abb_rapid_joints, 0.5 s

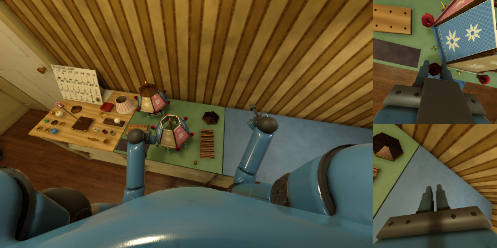R joints 28 0 128 0 -85 123, 489 -432 275, 60 -32 -74, 29 -77 57, 13. L joints -2 -8 123 3 -96 -9, 445 191 167, 34 -7 -94, -20 -98 0, 31. Torso joints 732. Base. Camera 99 -4 885, 54 -3 -84, -6 -100 0
T_ROB_R: MoveAbsJ [27.8,0.1,127.7,-0.1,-85.2,123.5], vmax, fine, tool0;
T_ROB_R: g_MoveTo 12.9;
T_ROB_L: MoveAbsJ [-2.0,-7.8,123.5,3.1,-95.6,-8.9], vmax, fine, tool0;
T_ROB_L: g_MoveTo 31.2;
Set_torso [732.5];
Set_base [0.0,0.0,0.0];

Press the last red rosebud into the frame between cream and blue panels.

T_ROB_R: MoveAbsJ [27.9,0.1,127.8,0.0,-85.2,123.4], vmax, fine, tool0;
T_ROB_L: MoveAbsJ [-6.3,-9.6,124.1,2.7,-94.3,-7.6], vmax, fine, tool0;
T_ROB_L: g_MoveTo 22.2;
Set_base [0.0,0.1,0.0];
